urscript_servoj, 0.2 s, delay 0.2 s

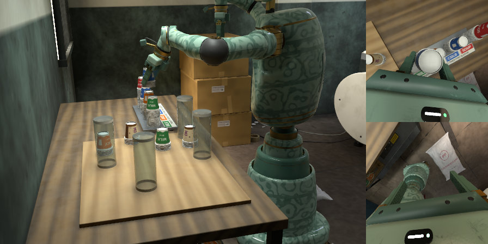R joints 146 63 -103 126 -100 125 -159, 350 -263 327, 0 0 -100, 0 -100 0, 110. L joints 100 65 -84 114 98 -86 66, 554 297 200, 49 -9 -87, -18 -98 -1, 55. Torso joints 273. Base. Camera 22 1720 519, 25 -92 -31, -97 -26 -2
servoj([2.5503, 1.0920, -1.8004, 2.2046, -1.7530, 2.1785, -2.7828]) # right
rq_move(0) # right
servoj([1.7447, 1.1358, -1.4698, 1.9906, 1.7047, -1.4940, 1.1447]) # left
rq_move(127) # left
set_torso([0.273])
set_base([0.000, 0.000, 0.0000])

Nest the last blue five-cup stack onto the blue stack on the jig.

servoj([1.7335, 0.8489, -1.4361, 1.7807, 1.7462, -1.4720, 0.9683]) # left
rq_move(131) # left
